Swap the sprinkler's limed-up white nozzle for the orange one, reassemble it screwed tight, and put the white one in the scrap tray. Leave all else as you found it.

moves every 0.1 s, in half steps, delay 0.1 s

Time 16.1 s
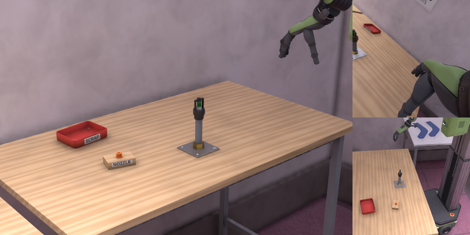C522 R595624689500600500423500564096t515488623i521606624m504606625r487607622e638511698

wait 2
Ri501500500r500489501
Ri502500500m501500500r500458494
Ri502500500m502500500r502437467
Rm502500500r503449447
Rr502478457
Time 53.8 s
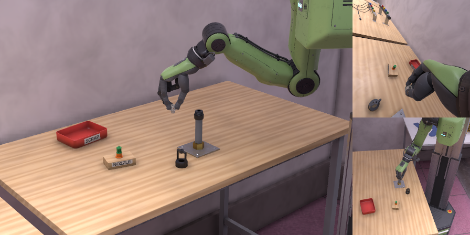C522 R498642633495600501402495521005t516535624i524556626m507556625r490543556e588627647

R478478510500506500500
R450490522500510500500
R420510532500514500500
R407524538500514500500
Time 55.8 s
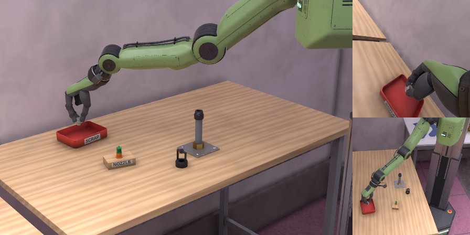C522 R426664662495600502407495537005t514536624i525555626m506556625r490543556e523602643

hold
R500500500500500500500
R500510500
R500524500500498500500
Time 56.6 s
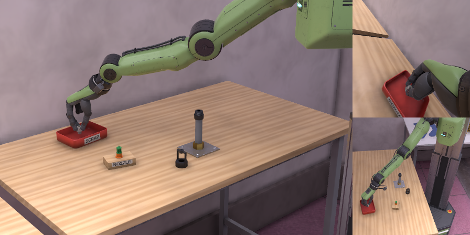C522 R426671662495600502407495535005t515536624i524556626m506556625r490543556e520599642

R502520499501498502500
hold
hold
R501500502500500500500
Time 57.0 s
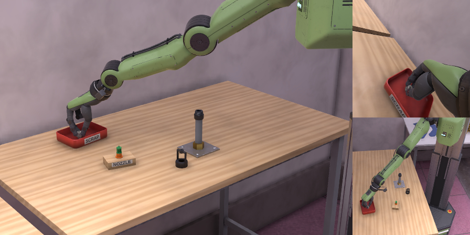C522 R426675662494600502406494534005t515536624i524556626m506556625r490543556e517595642

hold
hold
Rt502509497
Rt501504499i499497499m500499499
Rt500499500i500501500m500501500
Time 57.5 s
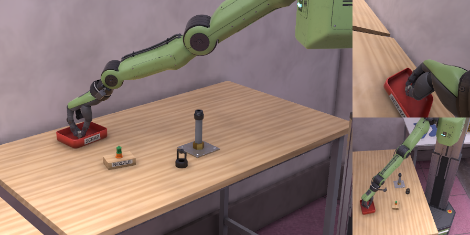C522 R426675662494600502406494534005t515536624i524556626m506556625r490543556e517595642

Rt500498500i500502500m500502500
Rt500497500i500503500m500503500
Rt500496500i500504500m500504500
Rt500495500i500507500m500506500r500499504
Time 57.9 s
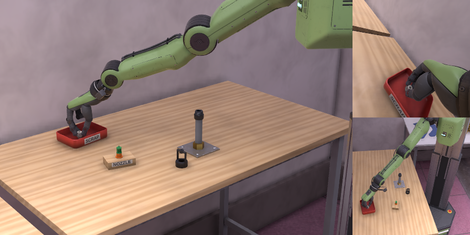C522 R426675662494600502406494534010t515533625i524558626m506558625r490543556e517595642

Rt500498500m500504500r500498506
Ri499503499r500497507
Rr500499505
R499498498r500499504
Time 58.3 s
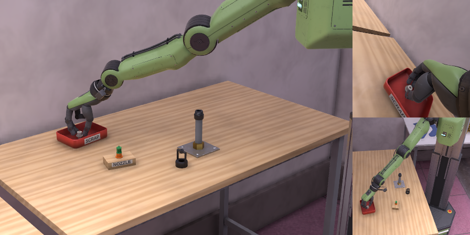C522 R426675662494600502406494534019t515530625i524564626m506564625r490540563e517595642

R499488498499502498500
R499472498499504498500t500498500i500502500m500502500
R503460498t500497500i500503500m500503500
R511452491500502500500
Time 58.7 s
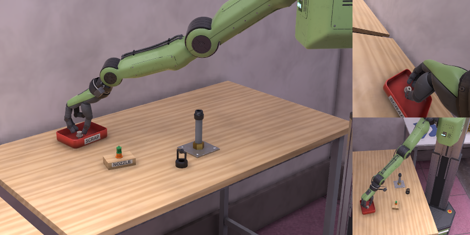C522 R426672662495600502407495535019t515530625i523564625m506564625r490540566e519598642

R521458474
R533470456499496498500
R547480440500490500500
R556482429500486500500
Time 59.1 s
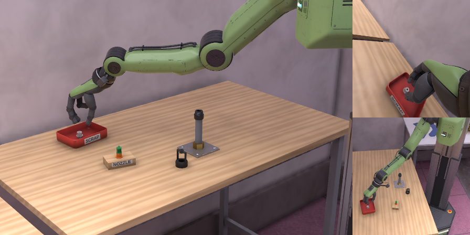C522 R432663655495600502406495534025t515527625i524567625m506567625r490540566e533611642

R561484423500484500500
R561484418500482500500
R563484417500480500500
R561484416500478500500
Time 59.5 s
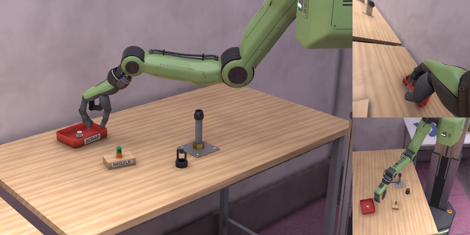C522 R445659640495600501403495522025t515527625i524567625m506567625r490540566e546621637

R561488418499478498500
R557494423499478498500
R543508442500482500500
R526522463500488500500
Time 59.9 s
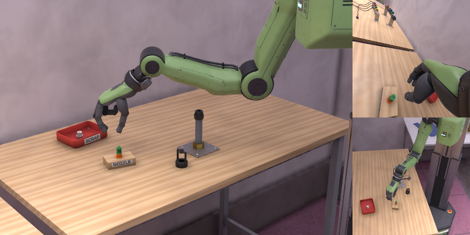C522 R457657625495600501400495508025t515527625i524567625m506567625r490540566e555625631

R512522482
R503510493
hold
hold
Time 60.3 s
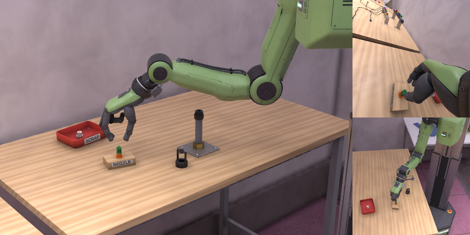C522 R460661620495600500400495503025t515527625i524567625m506567625r490540566e559626628

R500514500500500500500
R500530500
R502542499
R502544499500498500500
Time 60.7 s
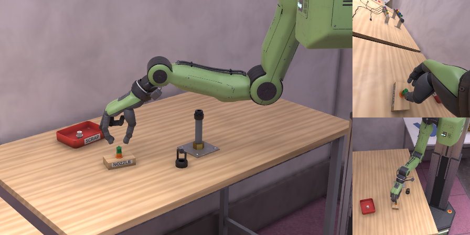C522 R460664620495600500400495503025t515527625i524567625m506567625r490540566e559627628

R503540501
R501530502
R500516500
R500506500
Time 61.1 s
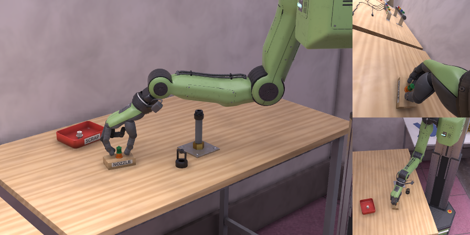C522 R461672620495600500400495502025t515527625i524567625m506567625r490540566e560627628

hold
Rt500506500i500497500m500496500
Rt500507500i500496500m500495500
Ri500496500
Rt500506500i500496500m500495500
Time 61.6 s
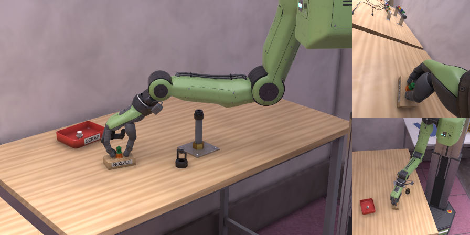C522 R461673620495600500400495502018t515531625i524565625m506564625r490540566e560627628

Rt500505500i500496500m500495500
Rt500505500i500496500m500495500
Ri500495500m501497500
Rt500501499i500495500m500500499
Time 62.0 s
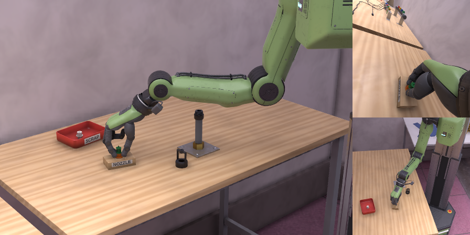C522 R461673620495600500400495502008t515536625i524560625m506558626r490540566e560627628

Rt500505499i500499500m500498499
Rt501509497i499499499m500496498r500501499
Rt501512496i499498498m500495498r500500497
Rt501510497m500495498
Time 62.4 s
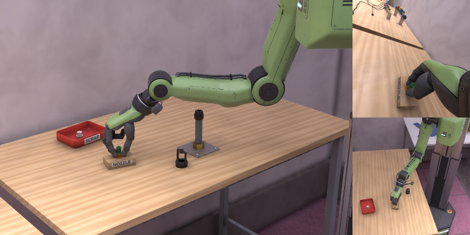C522 R461673620495600500400495502006t515537625i524559626m506558625r490540565e560627628

Ri499495498r500500497
Rm500494498r500500497
hold
Rr500501497
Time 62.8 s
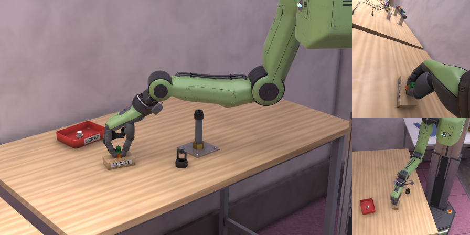C522 R461673620495600500400495502006t515537625i524559625m506558625r490540562e560627628

Rt500510497r500501497
R500498500
R500482500r500501498
R500462500t500511497r500501498
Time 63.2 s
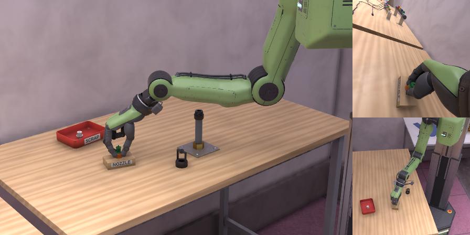C522 R461672620495600500400495502006t515537625i524559625m507558626r490541558e560627628

R499446498500502500500
R499438498m499494497r500501499
R500434500
R500432500500502500500t501511496
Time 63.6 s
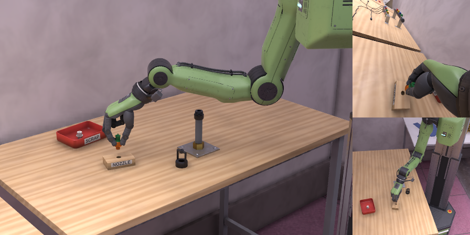C522 R460661620495600500400495503006t515538625i524559625m506558625r490542556e559626628

R500432500
R500434500t500512496
R500446500
R500460500
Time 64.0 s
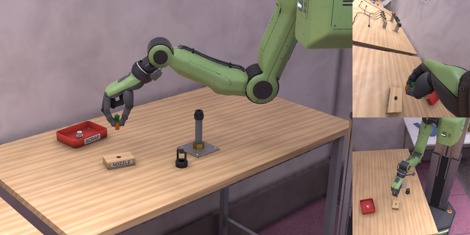C522 R461648620495600500400495504005t516538625i524559625m506558625r490543556e556626629

R500478500499502498500
R500492500
R500500500500500500500
hold
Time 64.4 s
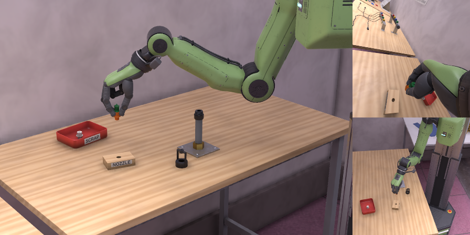C522 R461642620495600500400495505005t515538625i524559625m506558625r490543556e554625629

R500500500 B499500500
B491500500
B476500500
B460500498
B450501495
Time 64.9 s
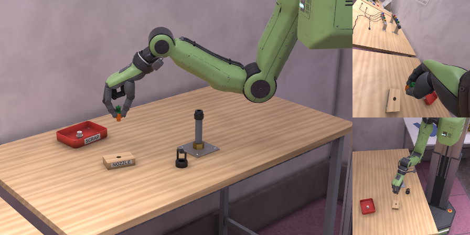C522 R463643619496600500400496504005t515538625i524559625m506558625r490543556e558625629

B448501495
B452501498
B463500500
B479500500
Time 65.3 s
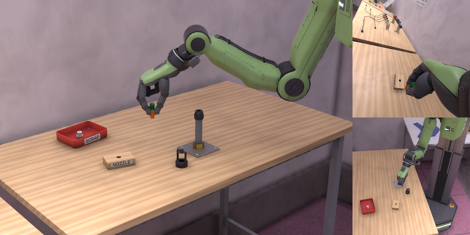C522 R489642623495600500400495504005t515538625i524559625m506558625r490543556e583625631

hold
hold
hold
hold
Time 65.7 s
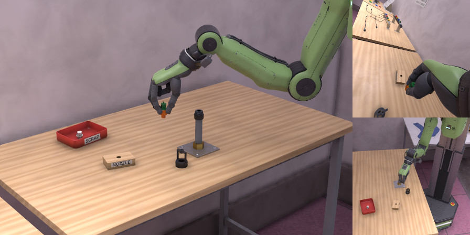C522 R492642623495600500400495505005t515538625i524559625m506558625r490543556e585625631

hold
hold
hold
hold
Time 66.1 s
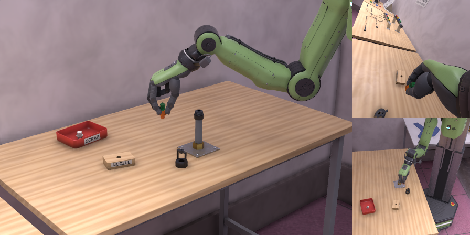C522 R492642623495600500400495504005t515538625i524559625m506558625r490543556e584625631

hold
hold
R509484506500502500500
R518474517500506500500
